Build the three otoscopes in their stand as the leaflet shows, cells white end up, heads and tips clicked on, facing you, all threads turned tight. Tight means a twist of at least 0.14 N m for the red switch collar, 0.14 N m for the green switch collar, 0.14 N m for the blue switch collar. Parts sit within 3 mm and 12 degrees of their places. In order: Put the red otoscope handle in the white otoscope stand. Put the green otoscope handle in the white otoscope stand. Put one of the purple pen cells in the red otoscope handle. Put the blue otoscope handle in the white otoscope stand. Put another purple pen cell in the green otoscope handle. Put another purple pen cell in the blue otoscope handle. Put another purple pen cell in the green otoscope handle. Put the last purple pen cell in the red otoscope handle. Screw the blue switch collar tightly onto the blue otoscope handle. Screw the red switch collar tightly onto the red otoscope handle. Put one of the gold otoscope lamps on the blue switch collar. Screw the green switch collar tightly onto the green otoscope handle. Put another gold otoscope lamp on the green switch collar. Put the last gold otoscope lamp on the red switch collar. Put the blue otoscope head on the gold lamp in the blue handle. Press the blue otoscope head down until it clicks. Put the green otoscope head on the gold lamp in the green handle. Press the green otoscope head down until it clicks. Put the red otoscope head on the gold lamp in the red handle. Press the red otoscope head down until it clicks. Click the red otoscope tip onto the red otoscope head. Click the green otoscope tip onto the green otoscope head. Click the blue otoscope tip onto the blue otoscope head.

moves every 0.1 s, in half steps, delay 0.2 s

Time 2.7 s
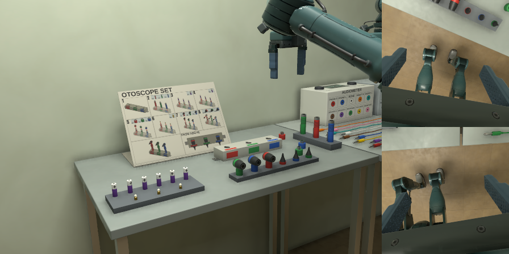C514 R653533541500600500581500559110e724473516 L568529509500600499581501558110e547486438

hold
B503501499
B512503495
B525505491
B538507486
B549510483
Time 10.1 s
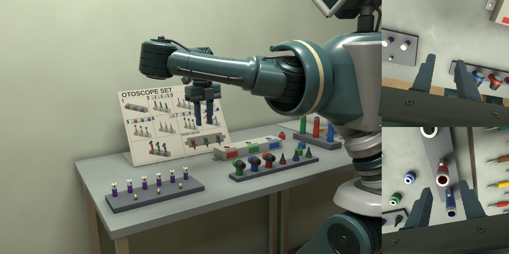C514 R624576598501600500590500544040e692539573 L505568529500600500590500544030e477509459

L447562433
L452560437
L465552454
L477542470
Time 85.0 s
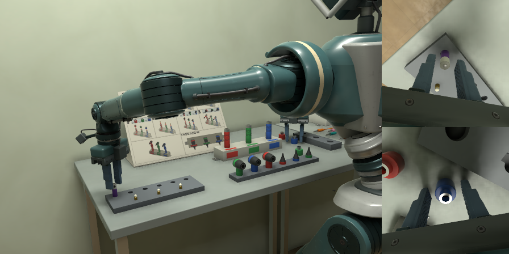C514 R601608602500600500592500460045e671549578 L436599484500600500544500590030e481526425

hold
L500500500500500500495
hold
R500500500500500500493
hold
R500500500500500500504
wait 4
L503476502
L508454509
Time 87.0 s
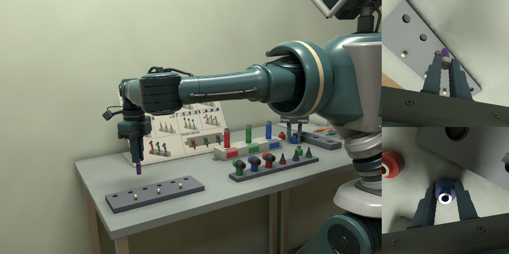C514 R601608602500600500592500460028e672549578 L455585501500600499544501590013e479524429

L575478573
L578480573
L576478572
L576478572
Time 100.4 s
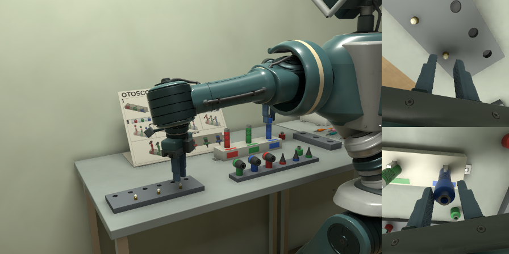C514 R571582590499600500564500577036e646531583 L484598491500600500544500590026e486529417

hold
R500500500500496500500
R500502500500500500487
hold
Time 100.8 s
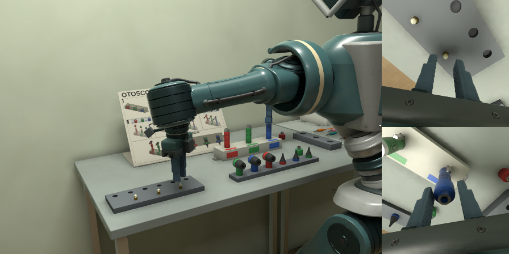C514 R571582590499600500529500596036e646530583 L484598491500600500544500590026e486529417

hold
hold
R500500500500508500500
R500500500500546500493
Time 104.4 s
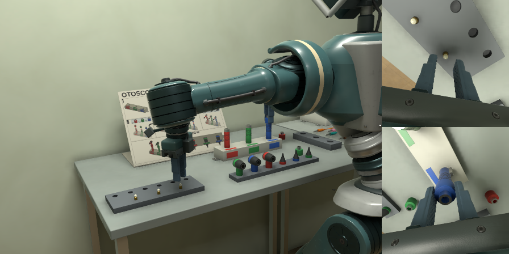C514 R571582590499600500484499599028e644543581 L484598491500600500544500590026e486529417

R500500500500500500508
hold
hold
R500500500500476500500
R500500500500432500500
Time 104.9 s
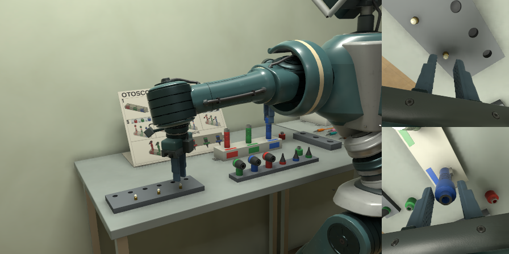C514 R571582590499600500484499599036e644543581 L484598491500600500544500590026e486529417

R500500500500398500500
R500500500500386500500
R500500500502384501500
R500500500502386501500
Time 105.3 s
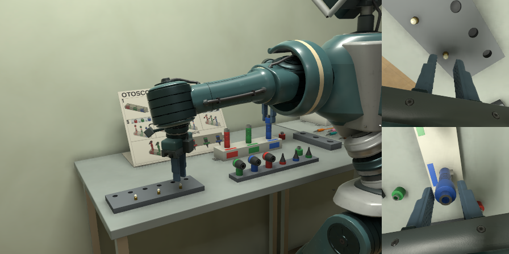C514 R571582590499600500454499589036e645542581 L484598491500600500544500590026e486529417

R500502500501384498500
R499500502501384498500
R500500500501386498500
R500500500500386500500
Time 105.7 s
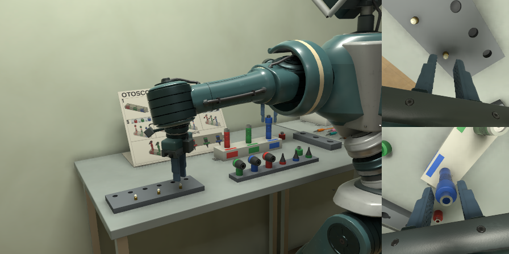C514 R571582590498600500403498525036e645539582 L484598491500600500544500590026e486529417

R500500500500386500500
R502498501502384501500
R502500501503384500500
R500500500501386498500
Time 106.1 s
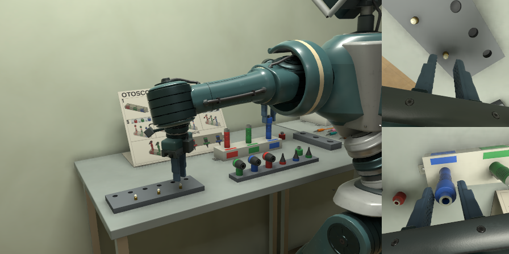C514 R571582590499600500422499437036e645537582 L484598491500600500544500590026e486529417

R498500499501386498500
R500500500500386500500
R500500500500384500500
R500500500500384500500
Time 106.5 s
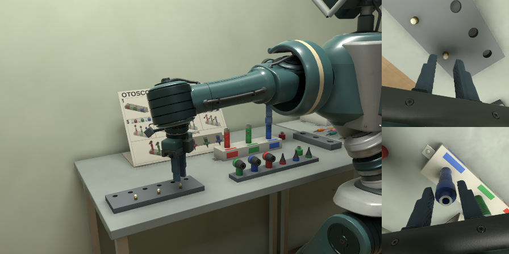C514 R571582590499600500484500401036e646535583 L484598491500600500544500590026e486529417

R500500500501384498500
R500500500501386498500
R500500500500386500500
R500500500500384500500
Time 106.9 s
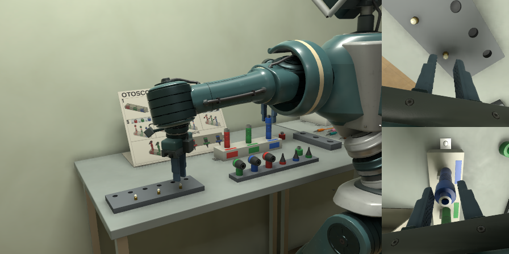C514 R571582590499600500570501429036e646533583 L484598491500600500544500590026e486529417

R500500500500384500500
R500500500501384498500
R500500500503384500500
R500500500502384501500
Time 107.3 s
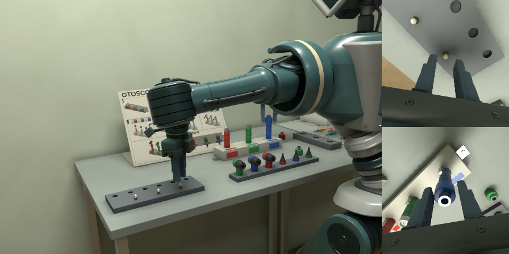C514 R571582590499600500600501494036e646532583 L484598491500600500544500590026e486529417

R500500500500386500500
R500500500501386498500
R500500500501410498500
R500500500500454500500
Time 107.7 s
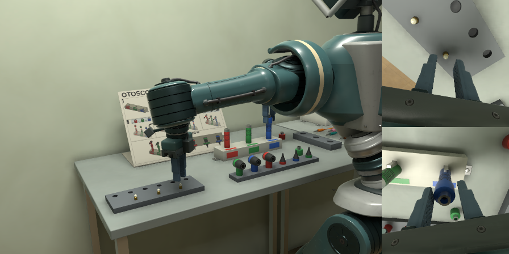C514 R571582590498600500564501577036e647531583 L484598491500600500544500590026e486529417

hold
hold
R500500500500502500487
hold
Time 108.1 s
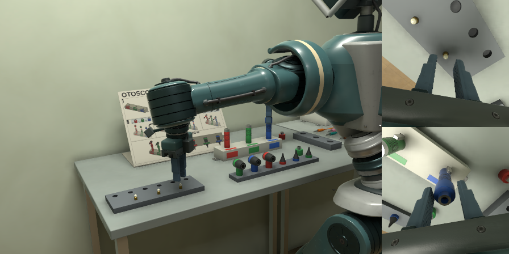C514 R571582590498600500528500596036e646530583 L484598491500600500544500590026e486529417

hold
hold
R501500498500524500500
R501500498500568500492
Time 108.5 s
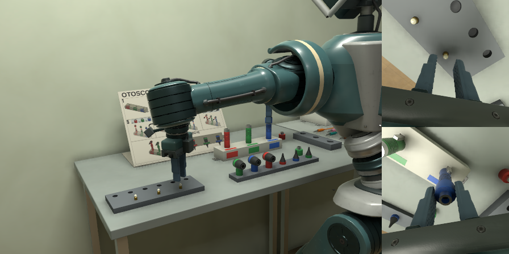C514 R571582590498600500529500596028e646530583 L484598491500600500544500590026e486529417

R500500500500602500500
R500500500497614500500
R500500500497616500500
R500500500499614502500
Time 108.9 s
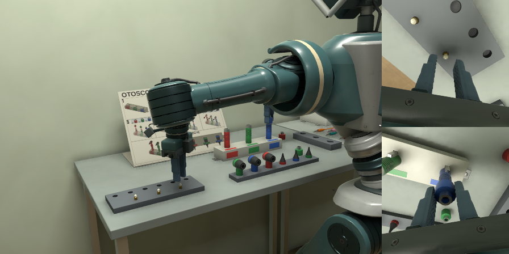C514 R571582590499600501565500576028e646531583 L484598491500600500544500590026e486529417

R500500500499614502500
R500500500499616502500
R500500500499616502500
R497500500499616502500
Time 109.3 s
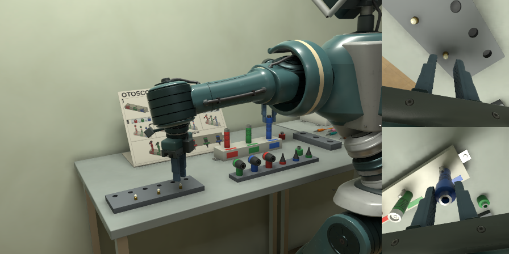C514 R571582590499600500600501503028e646532583 L484598491500600500544500590026e486529417

R497500500500616503500
R497500500500616503500
R499500502500614503500
R500500503500614503500
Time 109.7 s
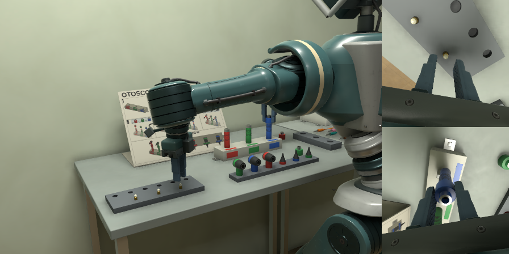C514 R571582590499600500569500428028e646533583 L484598491500600500544500590026e486529417

R500500503502614501500
R500500503500616500500
R499500502500616500500
R500500500500616500500
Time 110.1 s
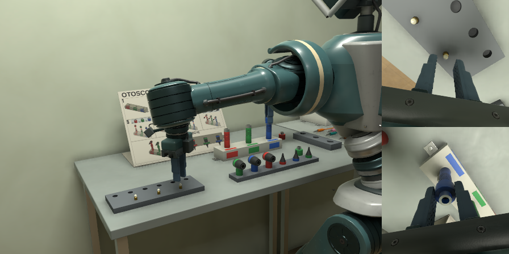C514 R571582590499600500494500400028e646535583 L484598491500600500544500590026e486529417

R500500500502616501500
R502500501500614500500
R502500501500614500500
R500500500500616500500
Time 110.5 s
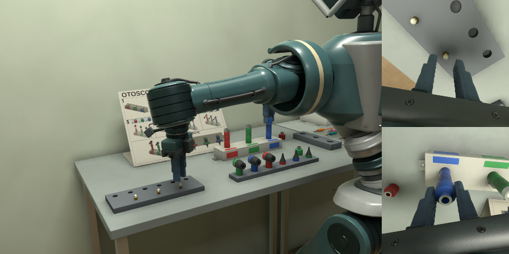C514 R571582590498600500422499438028e646536582 L484598491500600500544500590026e486529417

R500500500500616500500
R500500500498616499500e496520495
R500500500497614500500
R500500500499614502500
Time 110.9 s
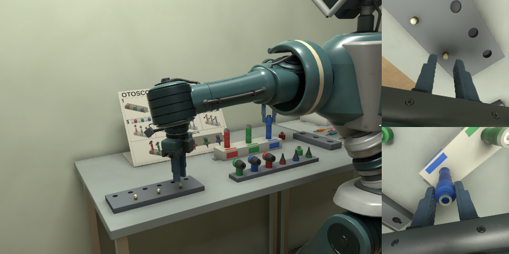C514 R571582590498600501401498516028e646538582 L484598491500600500544500590026e486529417

R500500500500616500500
R498500499500614500500
R498500499499590502500
R500500500499546502500
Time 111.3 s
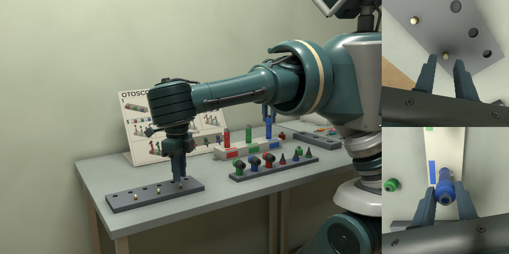C514 R571582590499600501446499584028e645542581 L484598491500600500544500590026e486528417

hold
R500500500500502500500
hold
hold
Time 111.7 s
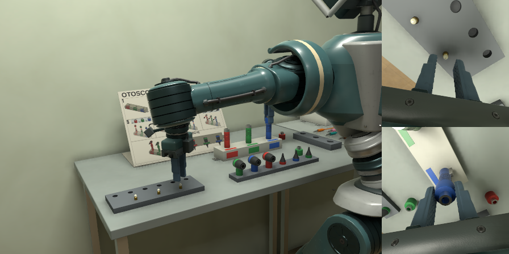C514 R571582590499600500483500599028e644544581 L484598491500600500544500590026e486528417

R500500500500500500510
R500500500500500500508
hold
hold
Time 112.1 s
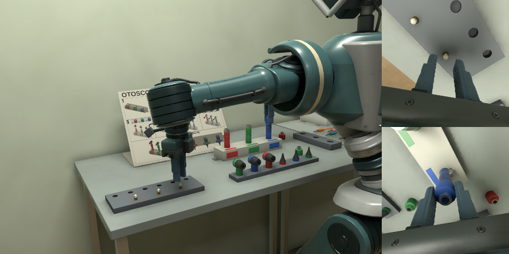C514 R571582590499600500484499599028e644544581 L484598491500600500544500590026e486528417

R500500500500474500500
R500500500500430500500
R500500500500398500500
R500500500500386500500
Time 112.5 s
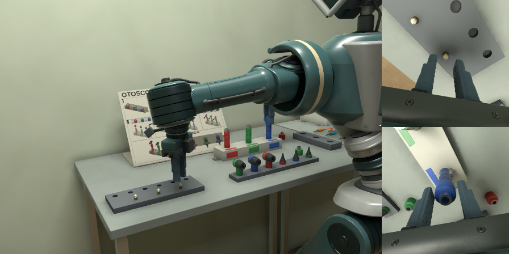C514 R571582590499600500482499598036e644543581 L484598491500600500544500590026e486528417

R500500500503384500500
R500500500503386500500
R500500500501386498500
R500500500500386500500
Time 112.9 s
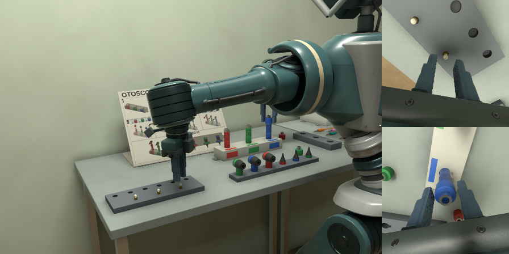C514 R571582590499600500421499562036e645541581 L484598491500600500544500590026e486528417

R500500500500386500500
R500500500501384498500
R500500500501384498500
R500500500500384500500
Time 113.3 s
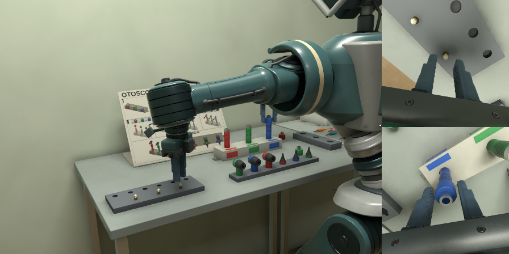C514 R571582590499600500403499474036e646538582 L484598491500600500544500590026e486528417

R502500501500386500500
R502500501500386500500
R500500500503386500500
R500500500503384500500
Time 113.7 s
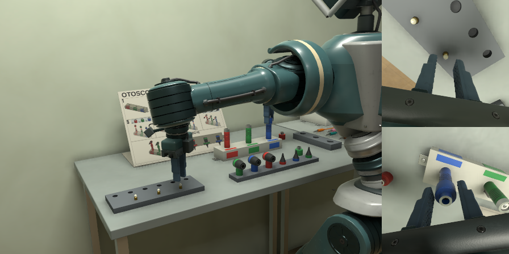C514 R571582590499600500455500411036e646536582 L484598491500600500544500590026e486528417

R500500500500386500500
R500500500500384500500
R500500500501384498500
R500500500501386498500
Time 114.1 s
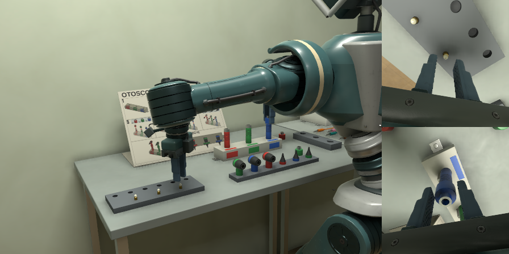C514 R571582590499600501535501406036e646534583 L484598491500600500544500590026e486528417

R498500499501386498500
R500500500500386500500
R500500500500384500500
R500500500501386498500
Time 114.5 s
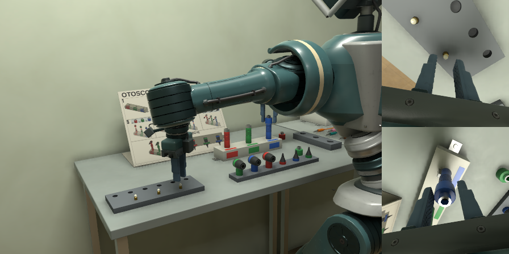C514 R571582590499600501593501463036e646532583 L484598491500600500544500590026e486528417

R500500500501384498500
R500500500501386498500
R500500500500384500500
R500500500500384500500
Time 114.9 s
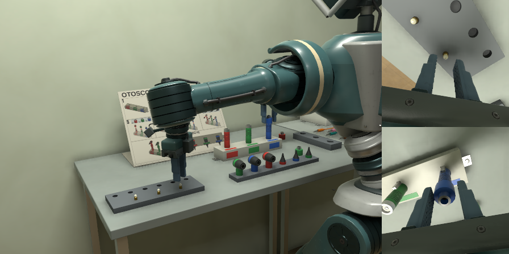C514 R571582590499600501594501534036e646531583 L484598491500600500544500590026e486528417

R500500500500410500500
R500500500501456498500
R500500500500488500500
R500500500500498500500
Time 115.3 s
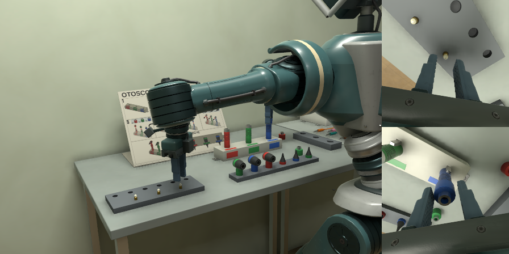C514 R571582590498600500534500594036e646530583 L484598491500600500544500590026e486528417

R500500500500500500487
hold
hold
hold
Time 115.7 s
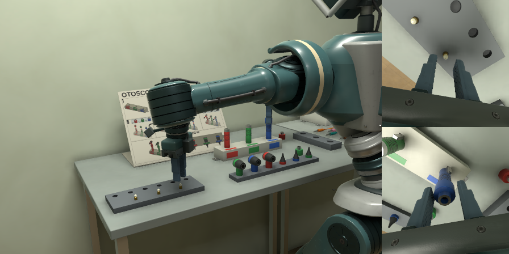C514 R571582590499600500528500596031e646530583 L484598491500600500544500590026e486528417

R500500500500526500500
R500500500500570500492
R500500500499602502500
R500500500499612502500
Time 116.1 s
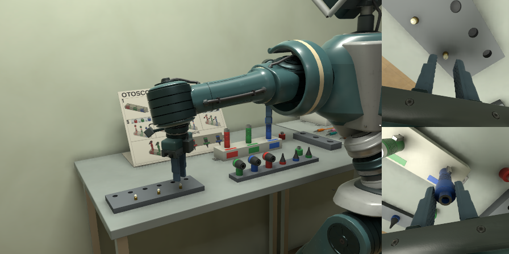C514 R571582590499600500535500594028e646530583 L484598491500600500544500590026e486528417

R500500500499614502500
R500500500499616502500
R500500500499616502500
R499500502499614502500
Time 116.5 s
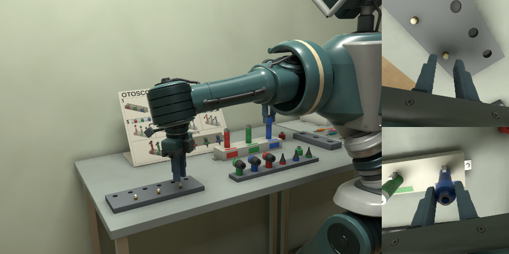C514 R571582590499600500585501552028e646531583 L484598491500600500544500590026e486528417

R499500502499614502500
R499500502502616501500
R500500500502616501500
R500500500500616503500
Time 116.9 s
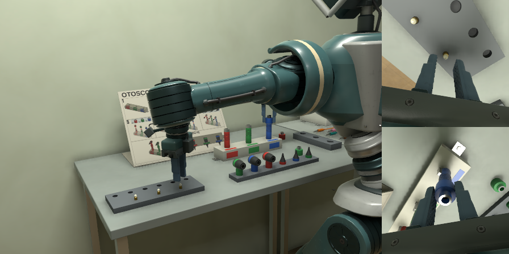C514 R571583590499600500593501462028e646533583 L484598491500600500544500590026e486528417

R499500502500614503500
R499500502502616501500
R499500502502614501500
R499500502502616501500
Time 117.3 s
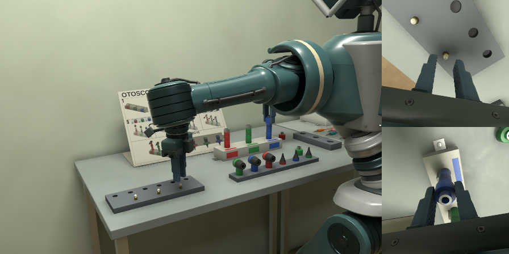C514 R571583590499600500544500410028e646534583 L484598491500600500544500590026e486528417

R500500503502616501500
R500500503500616500500
R500500503500616500500
R502500501500616500500
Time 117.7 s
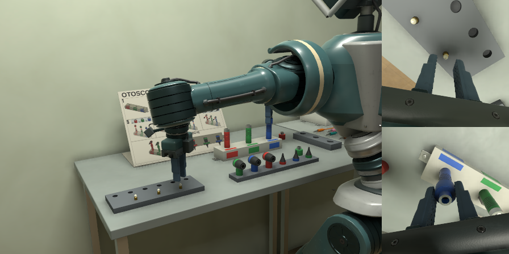C514 R571583590499600500454499411028e646536582 L484598491500600500544500590026e486528417

R500500500500614500500
R500500500500614500500
R500500500500614500500
R500500500500616500500
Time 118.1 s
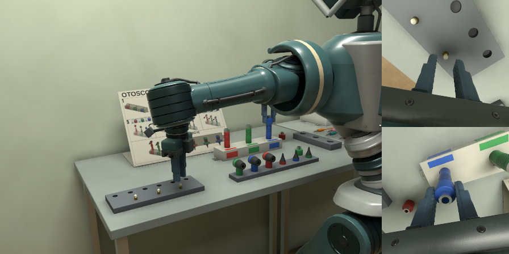C514 R571583590498600500403498475028e646538582 L484598491500600500544500590026e486528417

R500500500500616500500
R500500500500616500500
R500500500499616502500
R500500500499614502500
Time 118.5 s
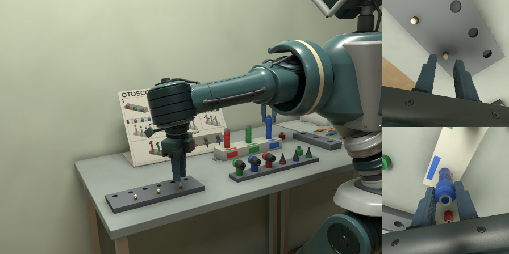C514 R571583590499600500416499555028e645540582 L484598491500600500544500590026e486528417

R500500500500590500500
R498500499500546500500
hold
R500500500
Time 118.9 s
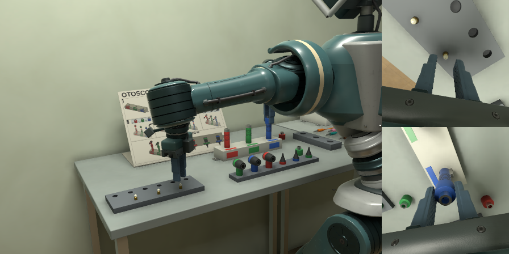C514 R571583590499600501478499598028e645542581 L484598491500600500544500590026e486528417

hold
R500500500500500500510
R500500500500500500508
hold
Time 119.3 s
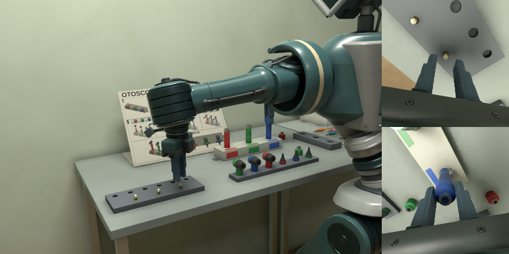C514 R571583590499600501484499599028e645542581 L484598491500600500544500590026e486528417

hold
R500500500500476500500
R500500500500434500500
R500500500500404500500
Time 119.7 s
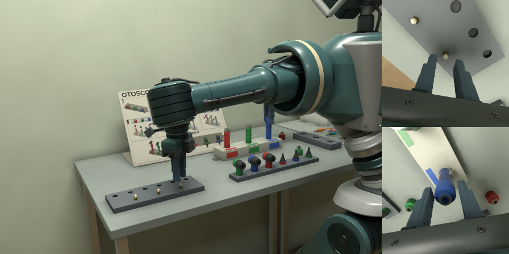C514 R571583590499600501482499598036e645542581 L484598491500600500544500590026e486528417

R500500500500394500500
R500500500501394498500
R500500500503392500500
R499500502502394501500
